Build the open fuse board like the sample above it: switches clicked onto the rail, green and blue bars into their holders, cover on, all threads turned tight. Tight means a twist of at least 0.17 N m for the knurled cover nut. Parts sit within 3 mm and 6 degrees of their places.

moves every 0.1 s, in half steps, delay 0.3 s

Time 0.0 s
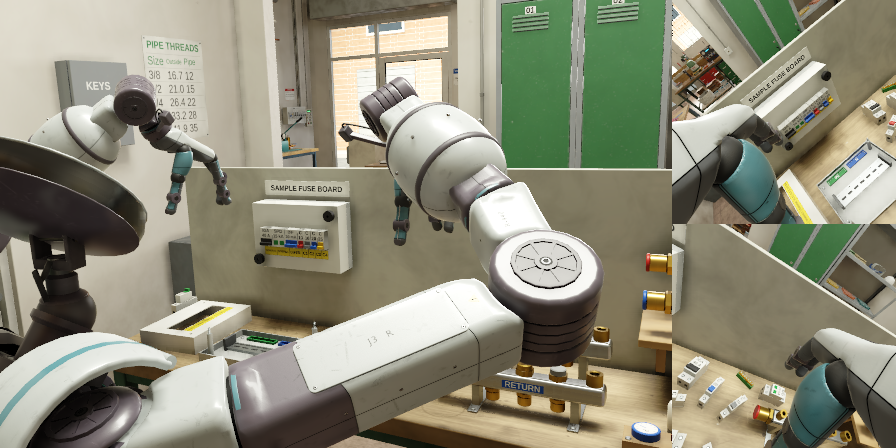C511 R537561529500600501563500578119t521486652i530630654m506630655e555558411 L422552580500600500437500422119t521514652i530370654m506370654e309560557

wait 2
R500502500 L500502500
Re500496498 Le496496498
Re500492496 Le492490496
Re500490494 Le492488496
Re500490494 L500502500e492490496
Re502488494 Le492488496
Re502486492 Le490484494
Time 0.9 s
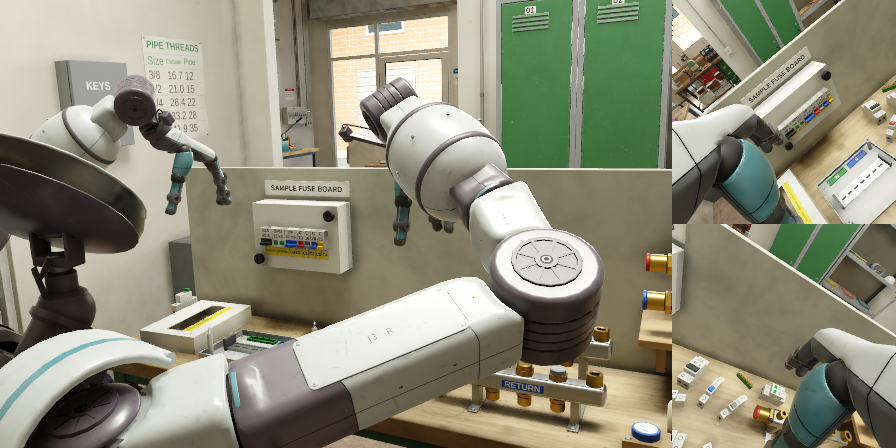C511 R537561529500600501563500577119t521486652i530630654m506630655e555557410 L422552580500600500437500422119t521514652i530370654m506370654e308559556

Re502484492 Le488480494
R500506500e502484492 Le488480494
Re502478490 Le486476492
Re502480488 Le486476492
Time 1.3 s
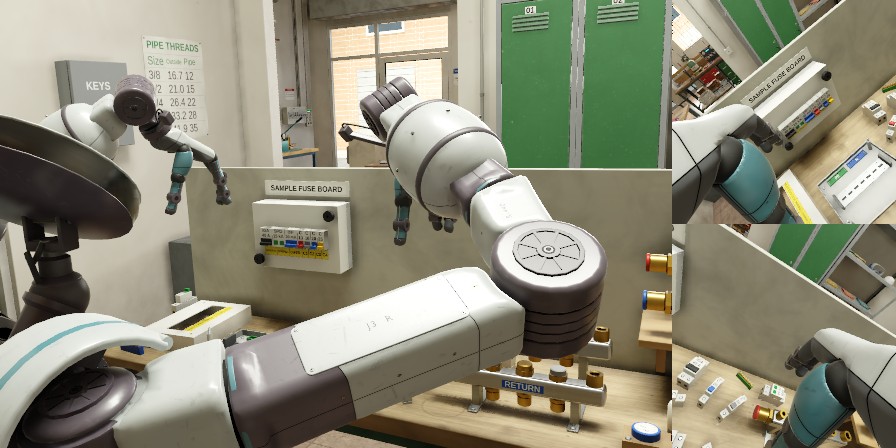C511 R537561529500600501563499577119t521486652i530630654m506630655e555554409 L422552580500600500437500422119t521514652i530370654m506370654e306556555

Re502480488 L500502502e486476492
Re500476488 Le486472492
Re500476488 Le484470491
Re500476488 Le486470490
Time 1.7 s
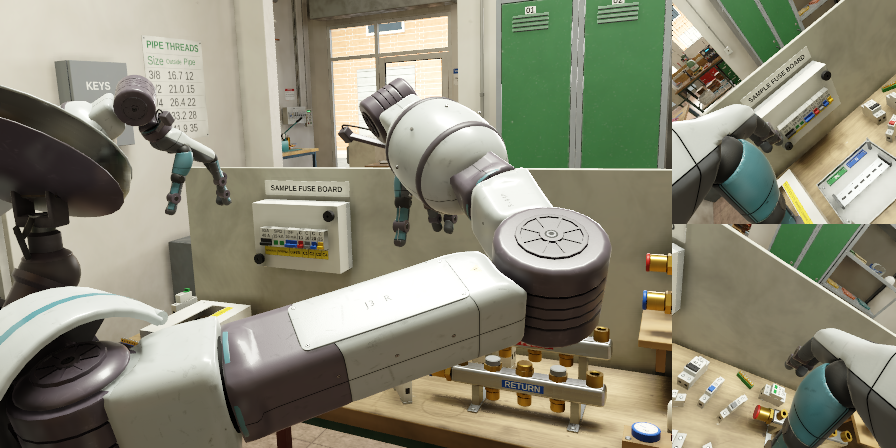C511 R537562529500600501563500578119t521486652i530630654m506630655e555550407 L422552580500600500437500422119t521514652i530370654m506370654e303551554

Re500480490 Le488476492
R500500500e500482492 Le490478494
Re500478492 Le490474494
Re498472490 L502502500e488468492
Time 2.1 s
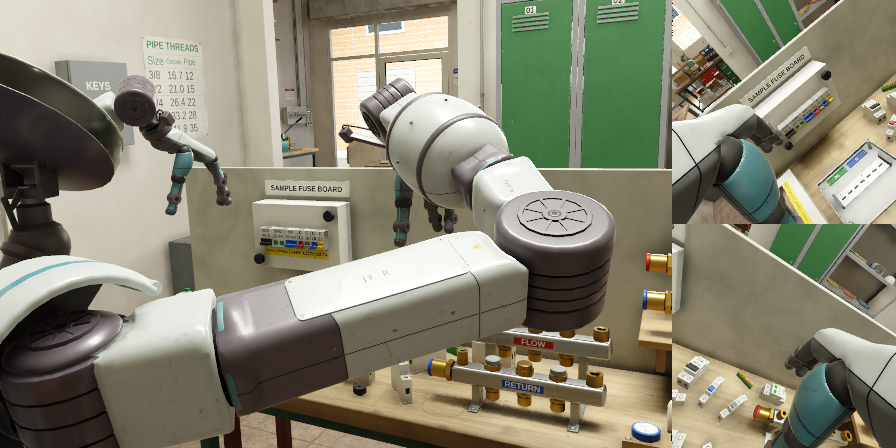C511 R537562529500600501563500577119t521486652i530630654m506630655e555545405 L422552580500600499437499422119t521514652i530370654m506370654e300545552

Re498470488 Le486466490
Re498470488 L500500500e486464490
Re496468488 Le486462488
Re496466488 Le488460488
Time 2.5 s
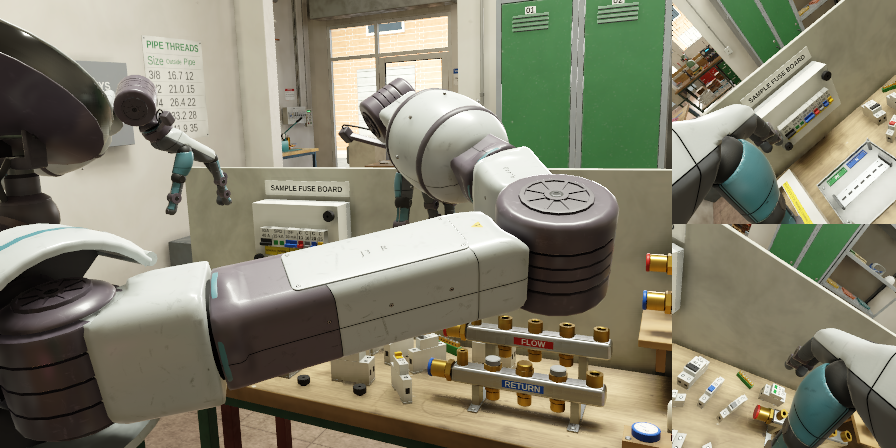C511 R537562529500600501563500578119t521486652i530630654m506630655e555540403 L422552580500600499437499422119t521514652i530370654m506370654e298539551

R500500500e496470490 Le490466490
Re496476492 Le492472492
Re494476492 Le492472492
R500498500e492468490 L500498500e492464490
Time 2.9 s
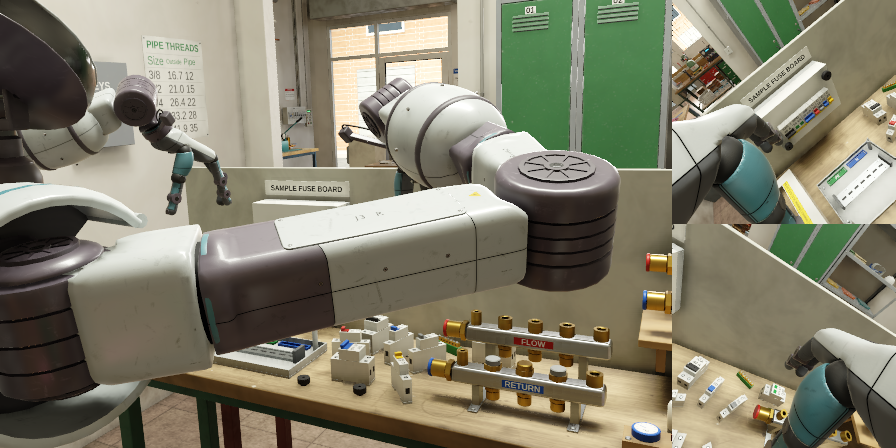C511 R537561529500600501563500578119t521486652i530630654m506630655e554533401 L422552580500600499437499422119t521514652i530370654m506370654e295531549

Re492470490 L500498500e492466490
R500500498 Le494472492
L500500500
R500496500e496486496 Le498488496
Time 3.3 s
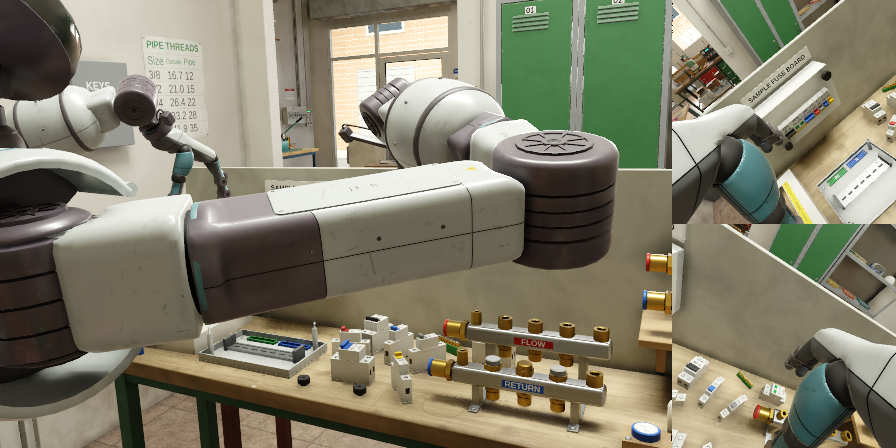C511 R537561529500600501563500577119t521486652i530630654m506630655e553527399 L422552580500600499437499422119t521514652i530370654m506370654e293524547

Re496484498 L500494500
R500488502
hold
R500496500
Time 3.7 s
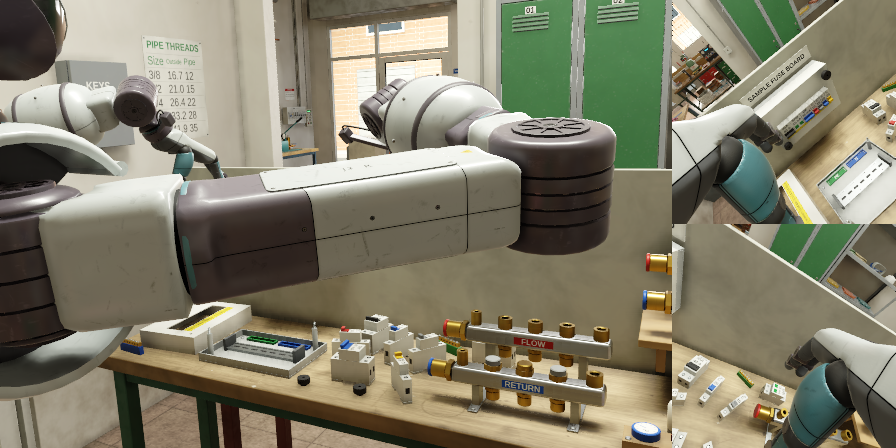C511 R537562529499600500563500577119t521486652i530630654m506630655e552525398 L422553580500600499437499422119t521514652i530370654m506370654e293521546

hold
hold
L500498500
hold
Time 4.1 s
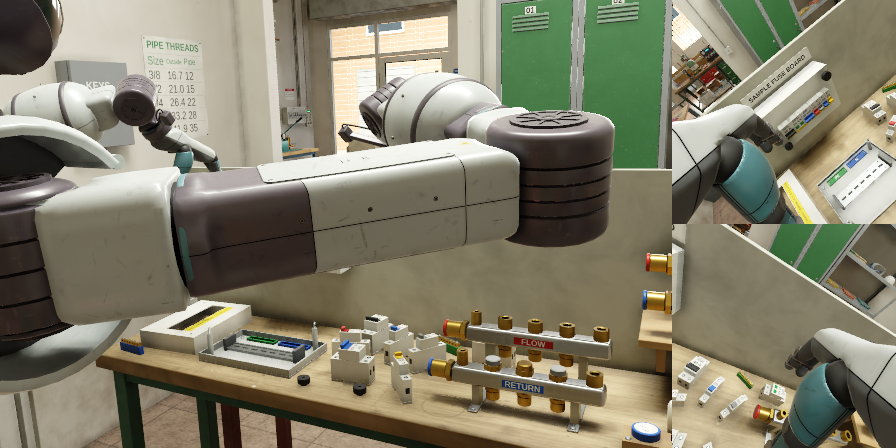C511 R537561529499600501563500577119t521486652i530630654m506630655e552523398 L422552580500600499437500422119t521514652i530370654m506370654e292520546

Li498500500m500515500
Li495500500m500548488
Li493500499m502569459
Li494500499m503556442
Lm503527453
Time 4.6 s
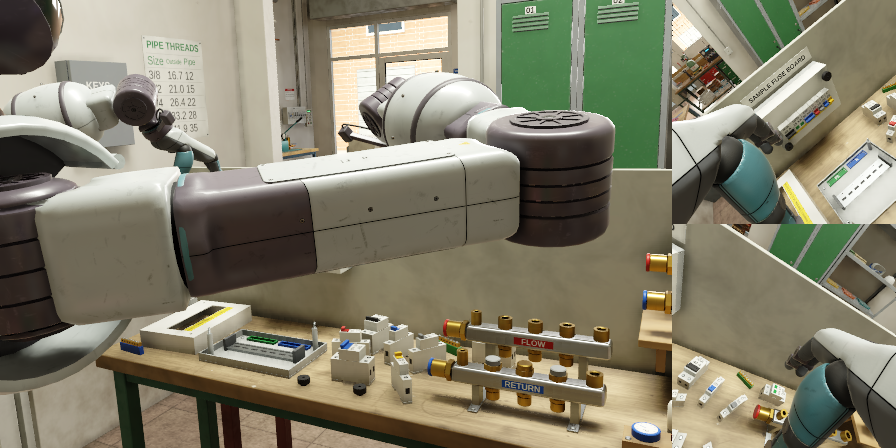C511 R537561529499600501563500577119t521486652i530630654m506630655e552523398 L422552580500600499437500422119t521514652i529370654m506379655e293520546

hold
Lm500501493
hold
hold
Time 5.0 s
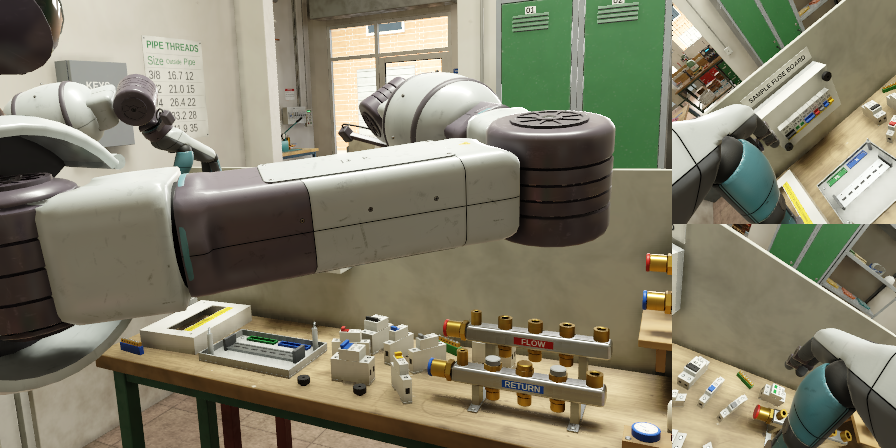C511 R537561529499600501563500577119t521486652i530630654m506630655e552523398 L422552580500600499437500422086t522514652i522371653m509445597e293520546

hold
R516500491 L512506494500508500500t500497501i500510502
R533500479 L526514485500516500500t500494501i500513502
R555502466 L541524477500526500500t500491501i500515501e518498509
R569504460500500500500 L553530468500532500500t500490500i500512500e526498513
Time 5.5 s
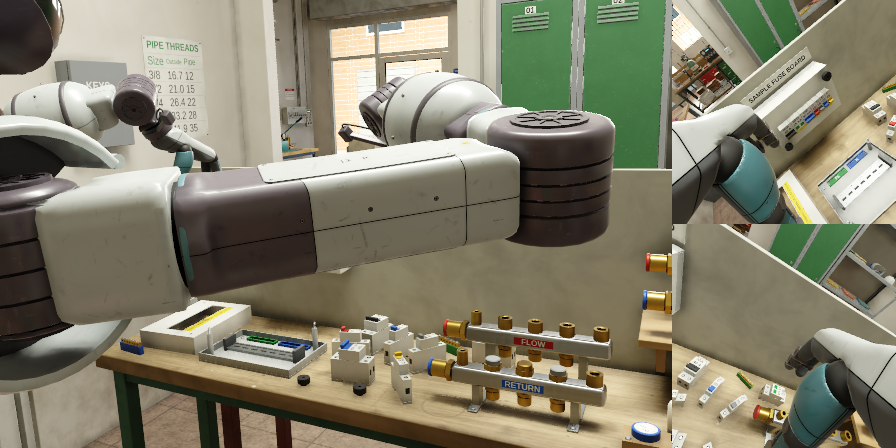C511 R537561529499600501563500577119t521486652i530630654m506630655e552523398 L422552580500600499437500422086t522514652i522371653m508445593e293520546

R581504453 L561534466500536500500t499490500i499511500e533500517
R584508449 L561538464500538500500t499490500i499506500
R586502449 L561536466500538498500t500489500i500505500
R582504449e502502444 L561536464500540498500t500498500i500502500
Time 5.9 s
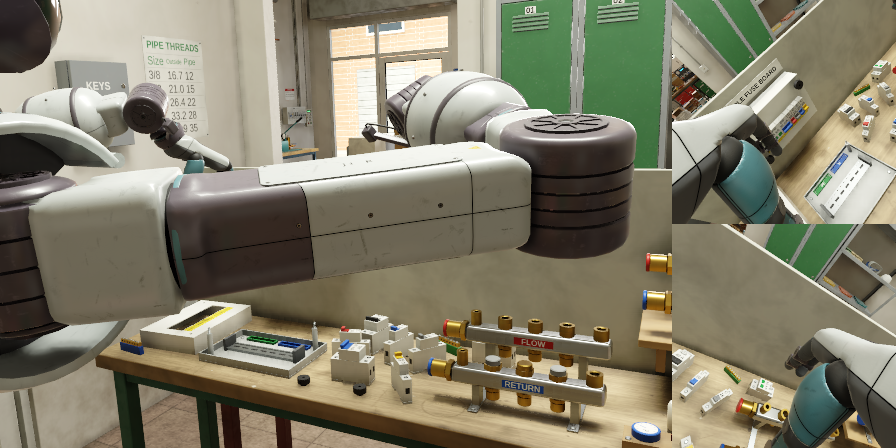C511 R549562521500600501563500578119t521486652i530630654m506630655e553524390 L432557574499600500422499437065t522503653i522389654m508445593e296520548

R577506452 L561538464498540498500t501488501i502515500m500500498
R567502458500500498500 L563536464498538500500t500499500i500501500m500501500
R553504468 L563538466500538500500t500496500
R537502481 L563538466500540498500m500500501e557512520
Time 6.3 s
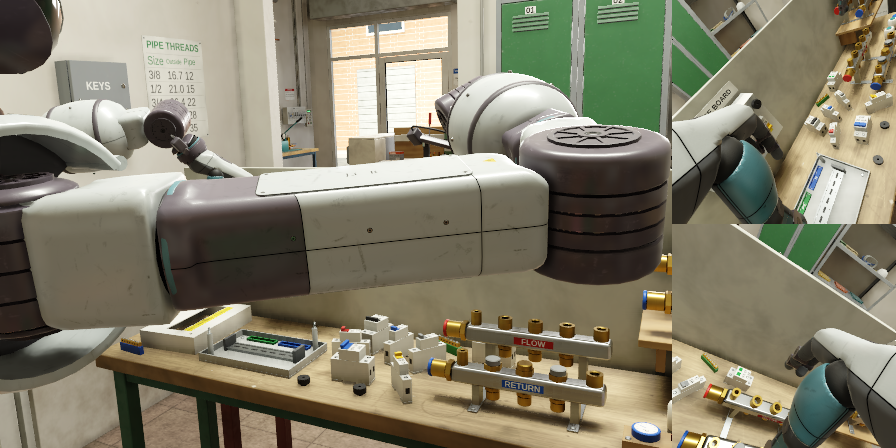C511 R567563510500600501563500578119t521486652i530630654m506630655e554526377 L445566567500600500408500462053t521494653i521395654m508445593e305521552

R518500489 L561538466498538498500e557510518
L559536466500538498500t500499500e563514518
R500496500 L561534466500538498500e565516516
R500502500 L561540464498540500500
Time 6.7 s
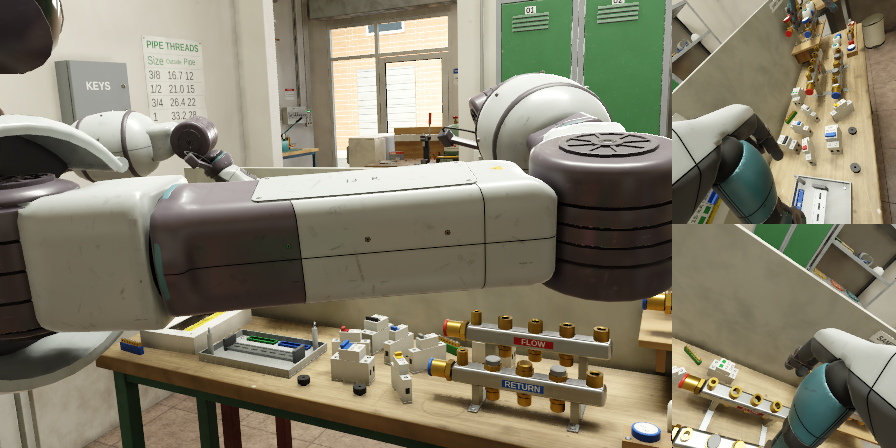C511 R577564504500600500563500578119t521486652i530630654m506630655e554527370 L458574559500600500401500490048t521489653i521396654m508446593e317524556

L563534464500540500500
L561540464500538500500
L561538464500538500500
L563536464500538498500e580524505
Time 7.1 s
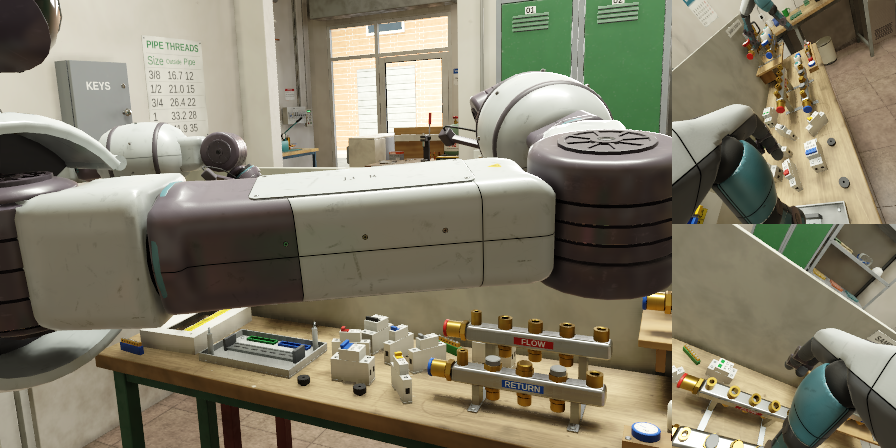C511 R577563504501600501563499578119t521486652i530630654m506630655e554527370 L471581551500600500402500519047t521489653i521396654m508446593e331527560

L563536464500538498500e584524503
L561536464500538500500e586528499
L561538464498540500500e590534495
L563536466500540500500e592530491
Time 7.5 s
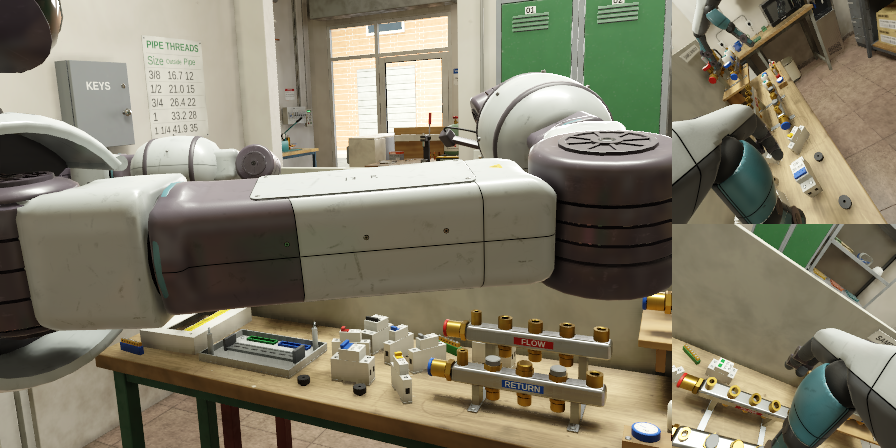C511 R577563504501600500563499578119t521486652i530630654m506630655e554527370 L484589544500600500411500545047t521489653i521396654m508446593e348533562

L561538466500538500500e594532487
L563536464500538500500e595530481
L563536464500538500500e597526475
L563538464500538500500e599526471
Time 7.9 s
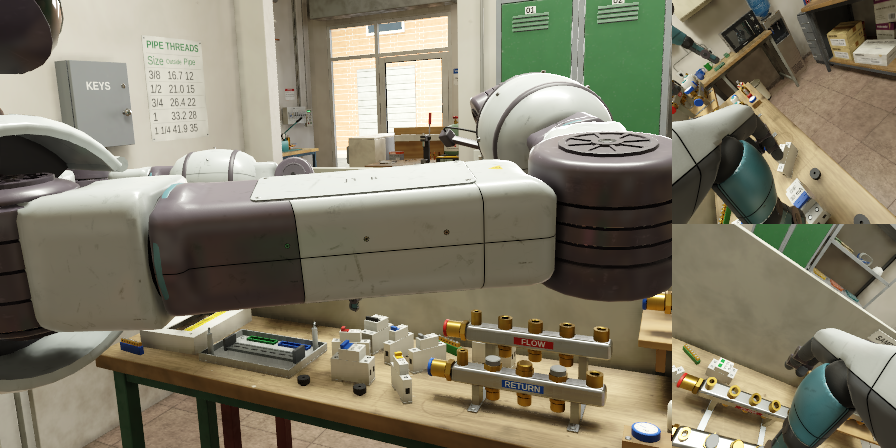C511 R577563504501600500563499578119t521486652i530630654m506630655e554527370 L495596537500600499425500567047t521488653i521396654m508446593e367540561

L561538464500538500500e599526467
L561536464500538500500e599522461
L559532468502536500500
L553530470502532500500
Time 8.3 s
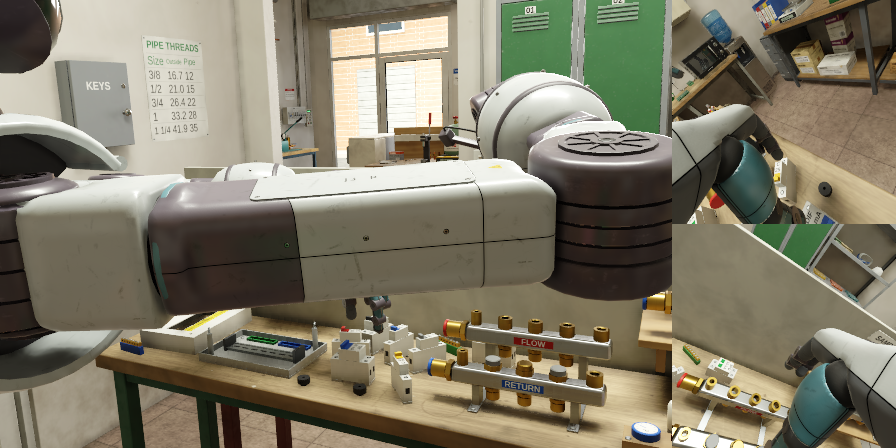C511 R577563504501600500563499577119t521486652i530630654m506630655e554527370 L510605528500600499450501587047t521488653i521396654m508446593e387546556

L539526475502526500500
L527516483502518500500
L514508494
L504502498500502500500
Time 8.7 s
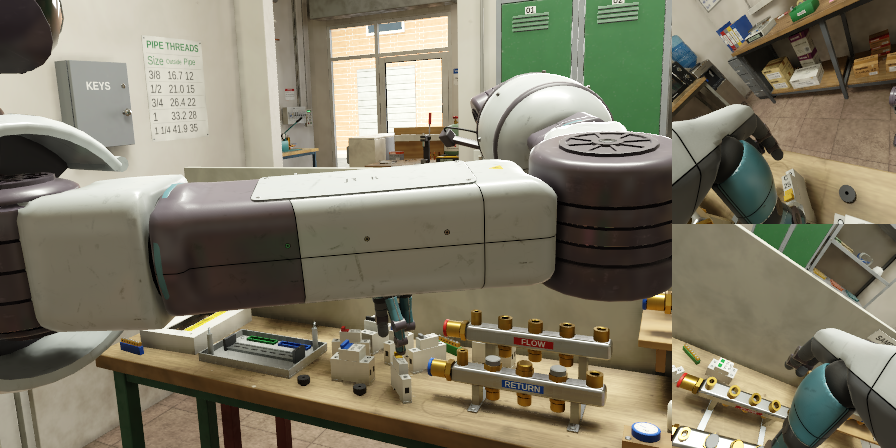C511 R577563504500600500563499578119t521486652i530630654m506630655e554527370 L522612521499600499474501597047t521488653i521396654m508446593e407551546

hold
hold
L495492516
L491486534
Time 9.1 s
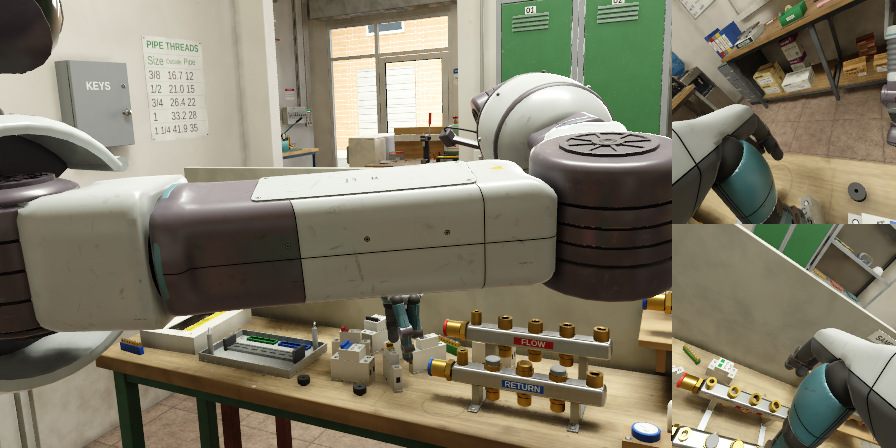C511 R577563504500600501563499578119t521486652i530630654m506630655e554527370 L525614520499600499480501598047t521488653i521396654m508446593e414552542

L486486552e486484510
L484496559e488488508
L487508546502498498500e490498506
L495518524
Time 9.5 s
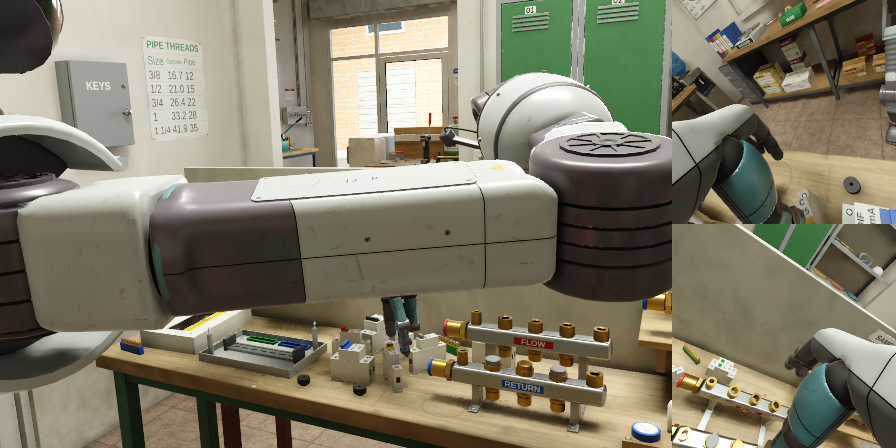C511 R577563504500600501563499578119t521486652i530630654m506630655e554527370 L523612524499600499480501598047t521488653i521396654m508446593e413551543

L498516508500500500500
hold
hold
hold
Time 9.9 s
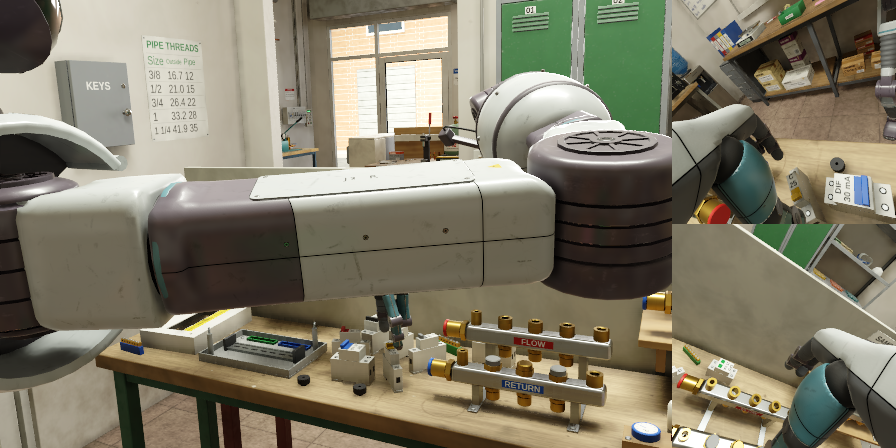C511 R577563504501600501563499578119t521486652i530630654m506630655e554527370 L521614533500600500479500598047t521488653i521396654m508446593e411550544

L500518500502500500500t500498500i500502500
L500534502t500495500i500506500
L502540502502500502500
L502534502t500496500i500505500
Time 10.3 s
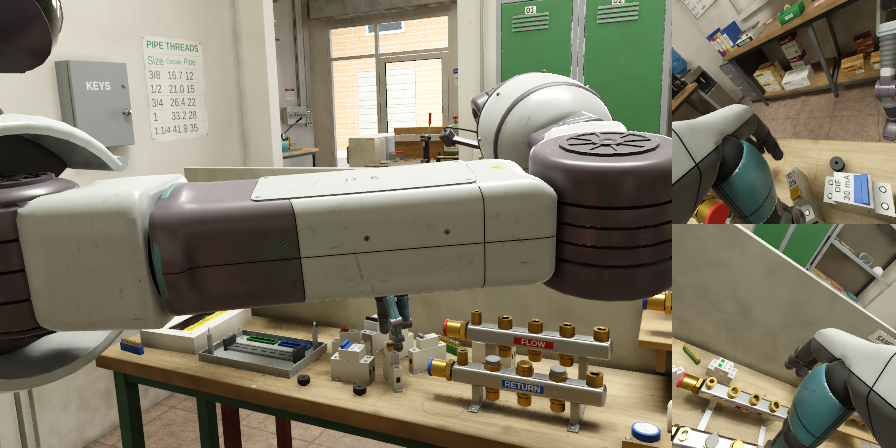C511 R577563504500600501563499578119t521486652i530630654m506630655e554527370 L521615533500600500479500598047t521488653i521396654m508446593e411551544

L502520500t500496500i500505500
L500508500t500496500i500505500
Lt500496500i500505500
Lt500496500i500504500
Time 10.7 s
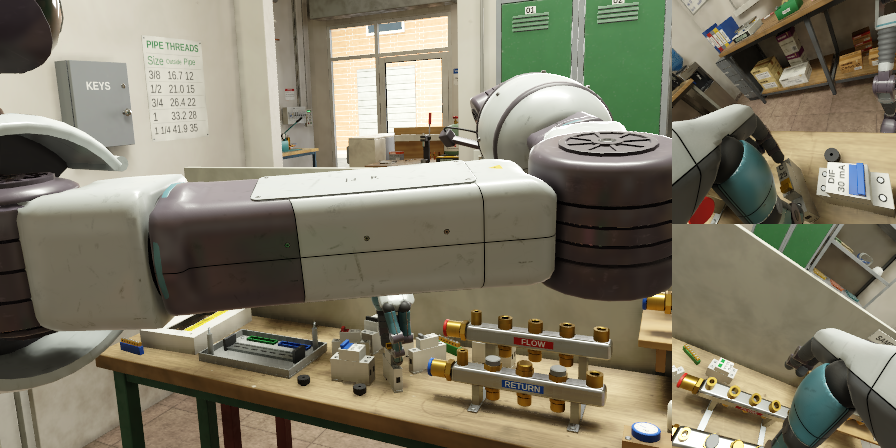C511 R577563504500600501563499578119t521486652i530630654m506630655e554527370 L521622533499600501479499598039t521484653i521402654m508446593e412554543

Lt500496500i501504500
Lt500496500i500504500
Lt500496500i500504500
Lt500496500i500499500
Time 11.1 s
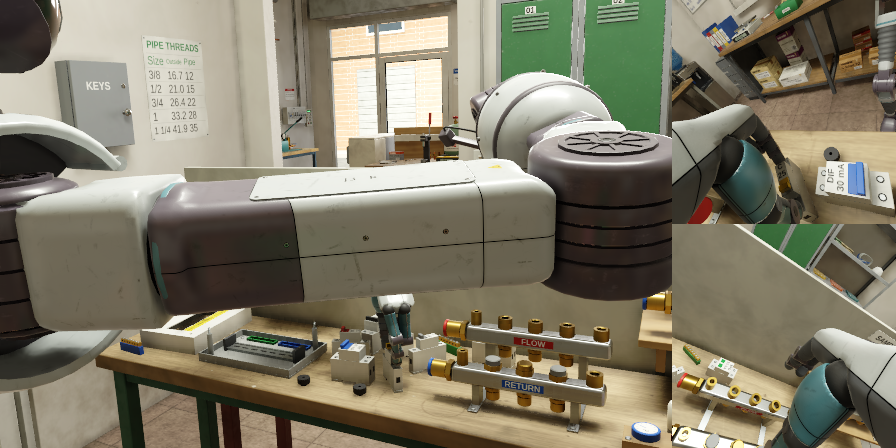C511 R577563504500600501563499578119t521486652i530630654m506630655e554527370 L521623533499600501479499598031t521478653i522408654m509446593e413555543

Lt500495500
Lt500495500
Lt500495500
Lt500496499i500504500
Lt501488497i501514498m500500496
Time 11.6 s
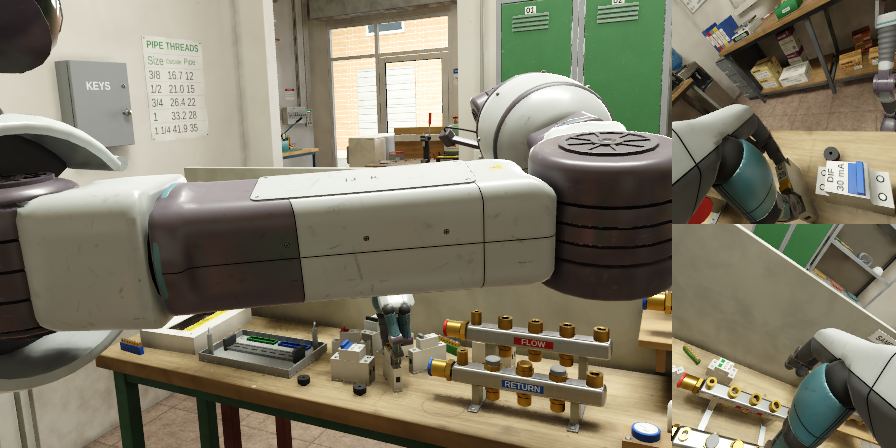C511 R577563504500600501563499578119t521486652i530630654m506630655e554527370 L521623533499600501479499598026t521473653i522409654m509446593e412555543

Lt502480495i503522496
Lt502478494i503523494m500500496
Lt502477494i504523494m500500496
Lm500500496
Lm500500496
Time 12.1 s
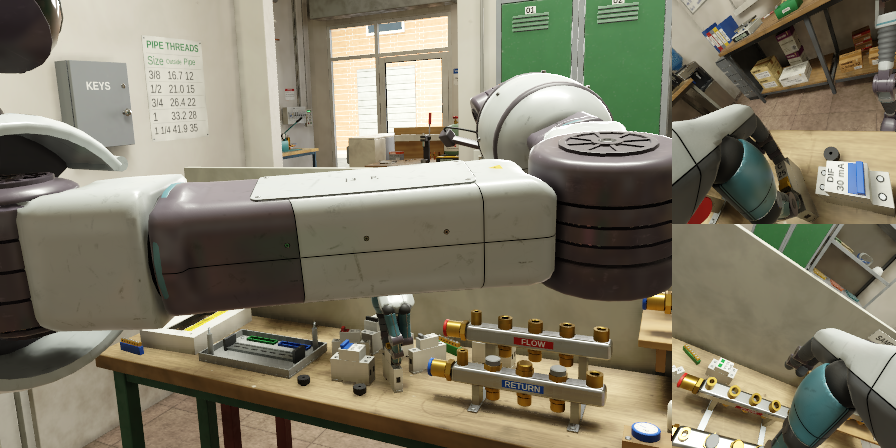C511 R577563504500600501563499578119t521486652i530630654m506630655e554527370 L521623533499600501479499598022t522470653i522410655m509445590e412555543

Lm500500496
hold
Lm500500496
hold
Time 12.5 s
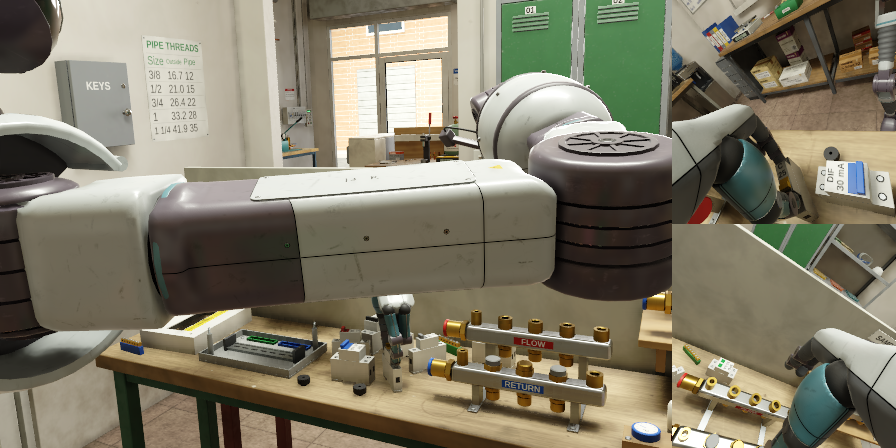C511 R577563504500600501563499578119t521486652i530630654m506630655e554527370 L521623533499600501479499598022t522470653i523411654m509445585e412555543

Lm500499497
hold
hold
L498480498
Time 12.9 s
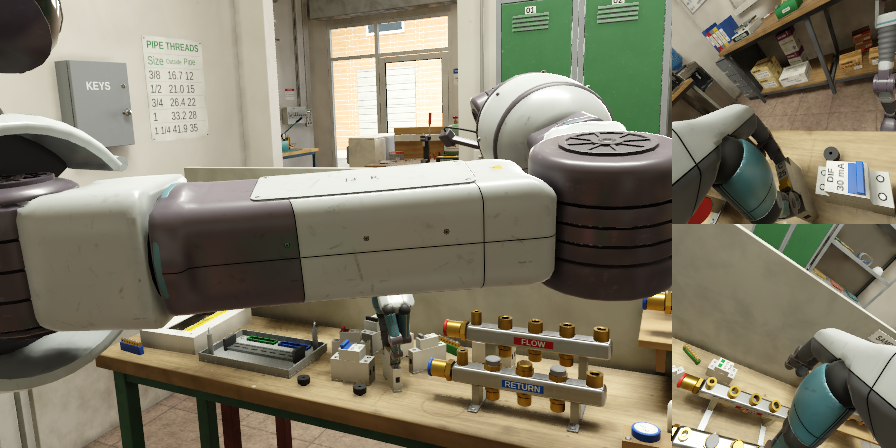C511 R577563504500600501563499578119t521486652i530630654m506630655e554527370 L521623533499600501479499598022t522470653i523411654m509445581e412555543

L496456496500498500500e488474512
L488430494500492500500e471460525
L478418491500484500500e453460531
L468424495500474500500e435466538
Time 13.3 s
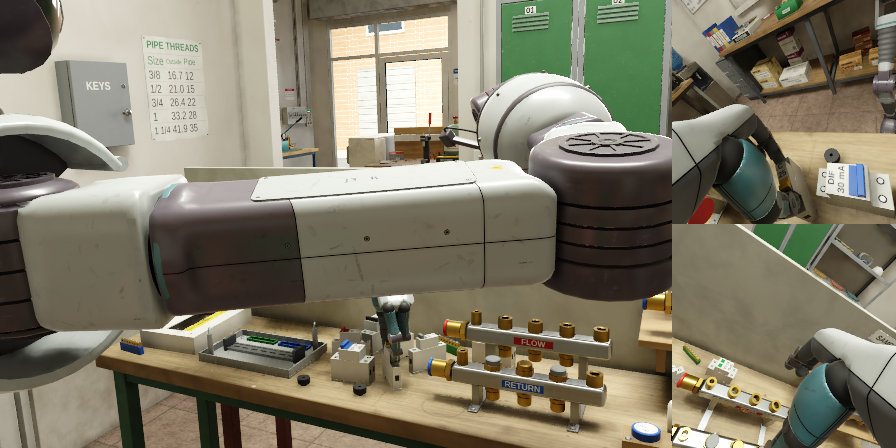C511 R577563504500600501563499578119t521486652i530630654m506630655e554527370 L521620533499600501479499598022t522470653i523411654m509444579e412555543

L464438501498466500500e427470536
L464460507498462500500
L468470511498462498500
L468482513498464500500
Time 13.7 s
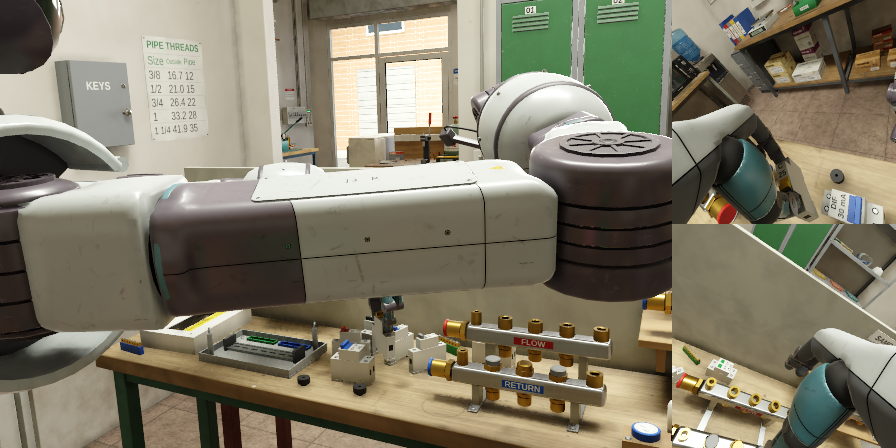C511 R577563504500600501563499578119t521486652i530630654m506630655e554527370 L516604532499600502465498594022t522470653i523411654m509444579e403546549

L468486513498464500500
L470486515500462500500e435480520
L471490517500462498500e437478518
L471494517500462498500e438482514
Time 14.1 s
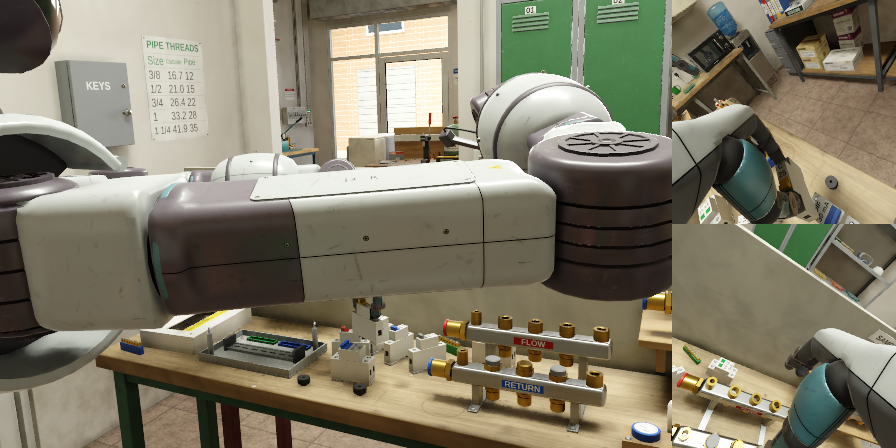C511 R577563504500600501563499578119t521486652i530630654m506630655e554527370 L510599534499600501443499582022t522470653i523411654m509444579e388543556

L471498517500464500500e442484512
L473500517500464500500e446482510
L473502517500464500500e446484508
L473500519500462500500e448482506
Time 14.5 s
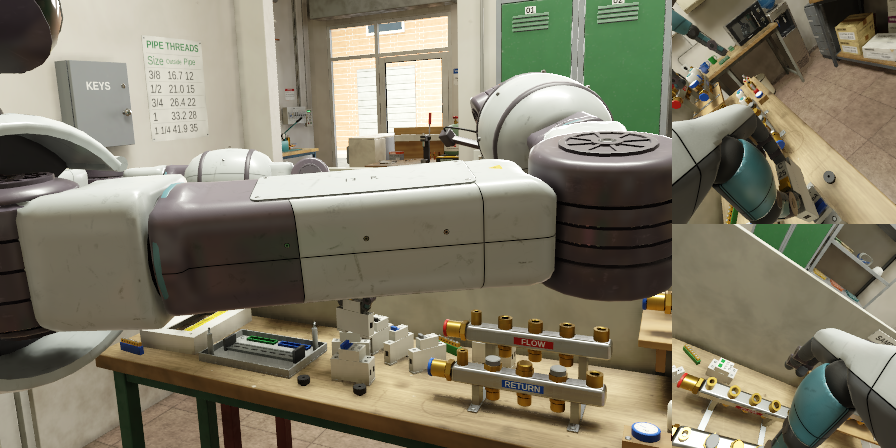C511 R577563504500600501563499578119t521486652i530630654m506630655e554527370 L503597538499600501421499561022t522470653i523411654m509444579e375539559

L471504519500462500500e452480506
L471506519500462498500e454482503
L473506519500464498500e458484503
L475504521500464500500e462482501
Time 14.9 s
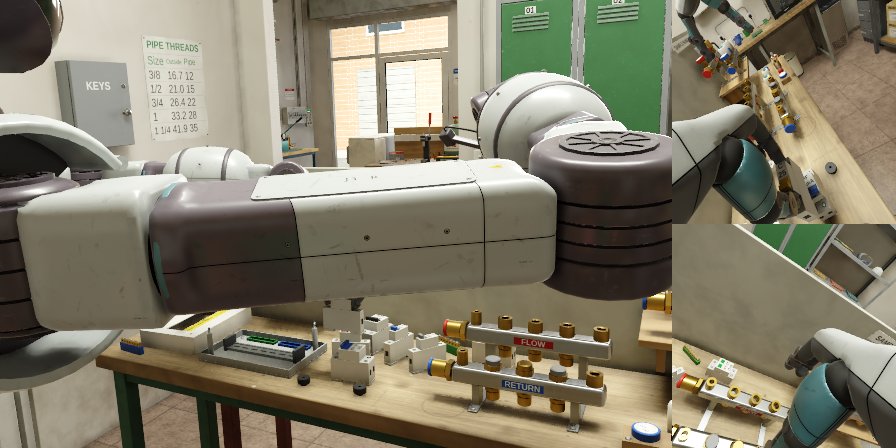C511 R577563504500600501563499578119t521486652i530630654m506630655e554527370 L497598542498600500407498537022t522470653i523411654m509444579e364535561

L473510519500462500500e466488501
L475506521500462500500e468488499
L473510521500462500500e470494499
L473510521500462500500e474496499
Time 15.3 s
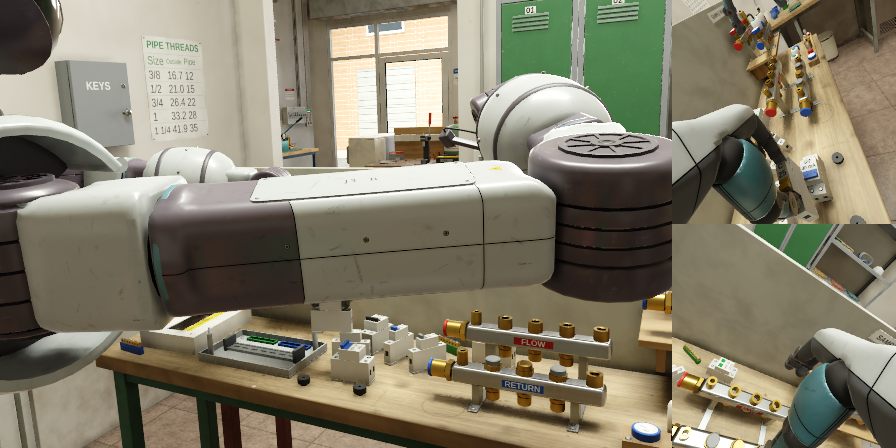C511 R577563504500600500563499578119t521486652i530630654m506630655e554527370 L491599546499600500401499510022t522470653i523411654m509444579e355532562

L473512521502464500500e476500499
L475512521502464500500t503477494m500500499e478502499
L475512519500462500500e482504499
L473516521500462500500e484508501
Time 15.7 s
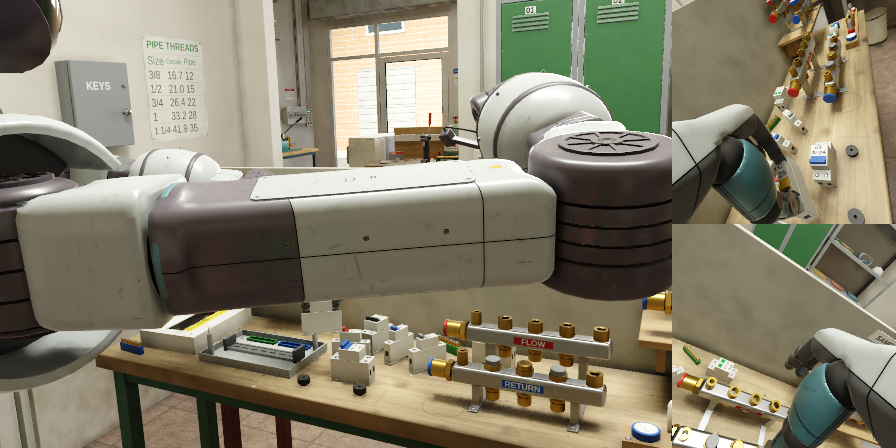C511 R577563504500600501563499578119t521486652i530630654m506630655e554527370 L486601550499600499401499486022t522470653i523411654m509444579e348530562

L473514521500462500500e486508500
L473514521500462502500
L475510523502464500500
L475516523502464500500
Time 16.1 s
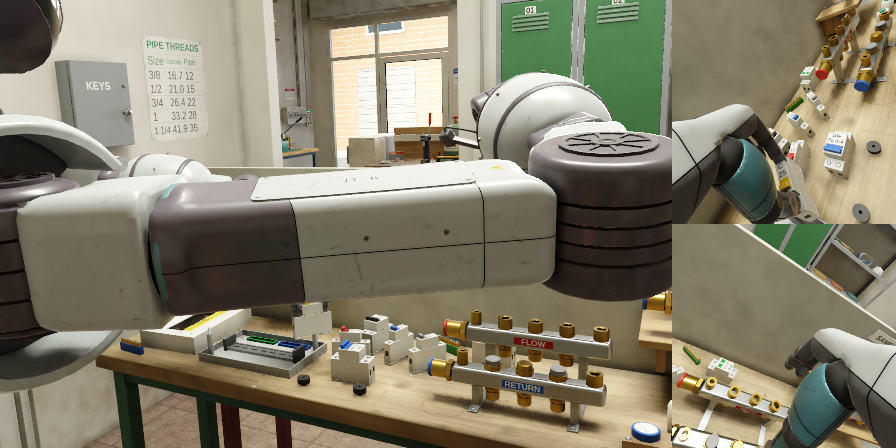C511 R577563504500600501563499578119t521486652i530630654m506630655e554527370 L480605555499600499410499456022t522470653i523411654m509444578e344531562

L473518521500462502500
L475516521500462502500
L475516521500464500500e502504500
L477516519500466500500
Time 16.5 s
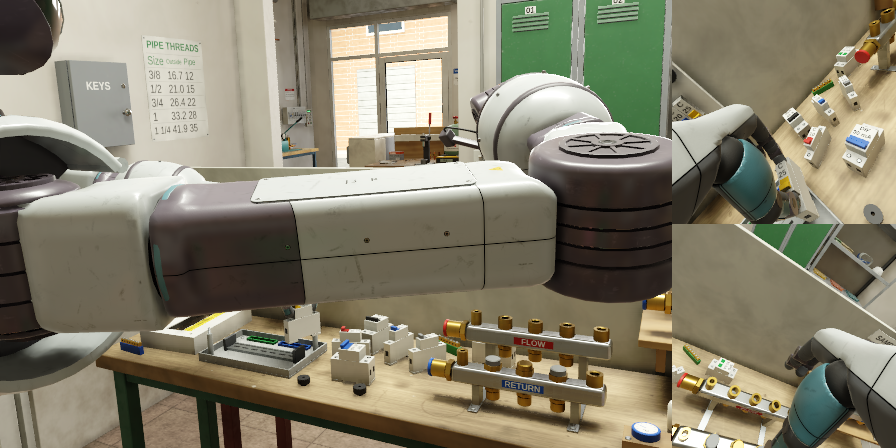C511 R577563504500600501563499578119t521486652i530630654m506630655e554527370 L475608559500600499425499434022t522470653i523411654m509444578e341534561

L479516519502470502500
L484512514502476502500
L488508508500484502500
L494504504500492500500
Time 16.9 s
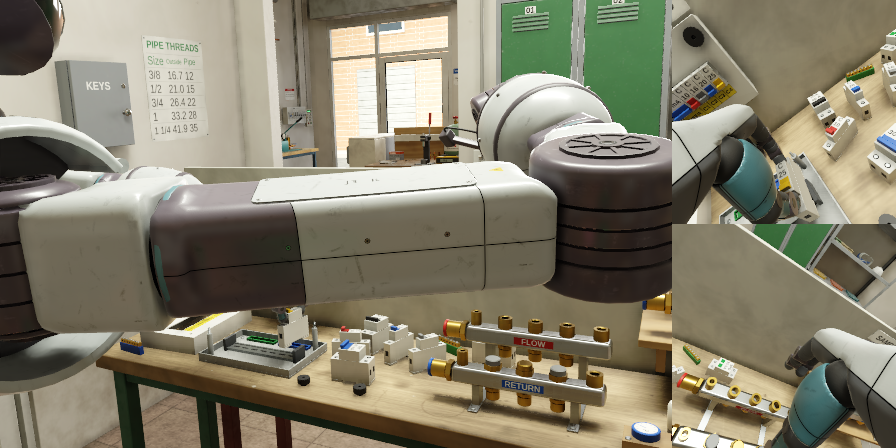C511 R577563504500600501563499578119t521486652i530630654m506630655e554527370 L469611564500600498445498416022t522470653i523411654m509444578e341535561

hold
hold
hold
L504512496500500502500
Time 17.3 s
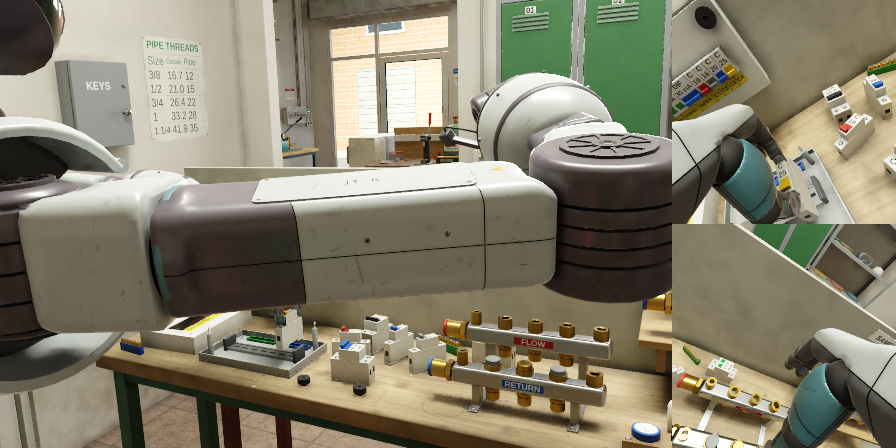C511 R577563504500600501563499578119t521486652i530630654m506630655e554527370 L467613565500600498454499411022t522470653i523411654m509444578e342537561

L508526494
L510532494
L508528496e512508500
L504524496
L502518498
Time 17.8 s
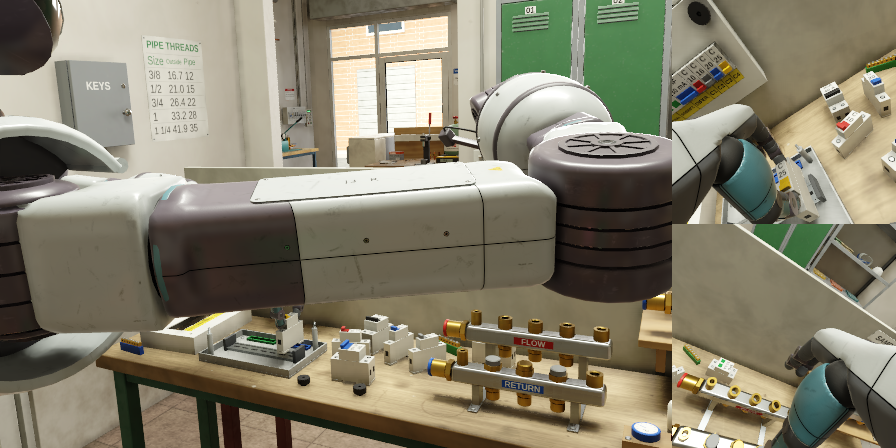C511 R577563504500600501563499578119t521486652i530630654m506630655e554527370 L468615565499600499454498411022t522470653i523411654m509444578e343538561

L500520498
L498522500
L498530500
L498534500
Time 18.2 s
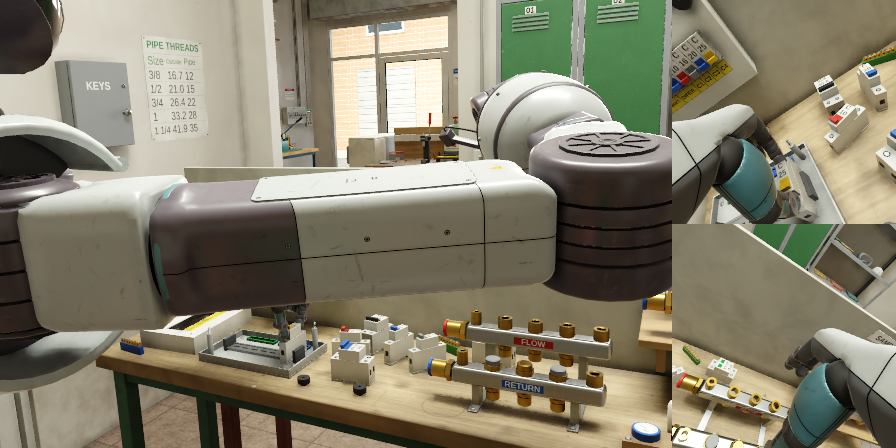C511 R577563504500600501563499578119t521486652i530630654m506630655e554527370 L469621564499600499454498411022t522470653i523411654m509444578e345540561

L498534500
L498530500
L498520500
L498508500
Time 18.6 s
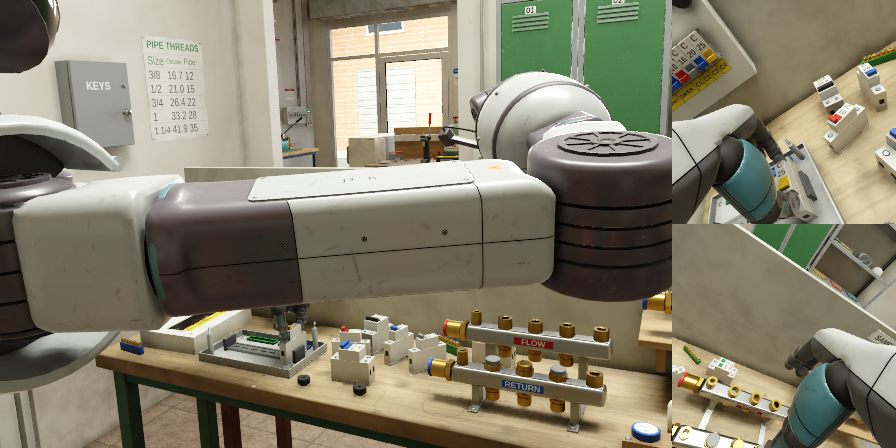C511 R577563504501600501563499578119t521486652i530630654m506630655e554527370 L469621564500600500454500411022t522470653i523411654m509444578e345541561

L498498500e500492500
L498490500e500488500
L500490500500500500500
hold
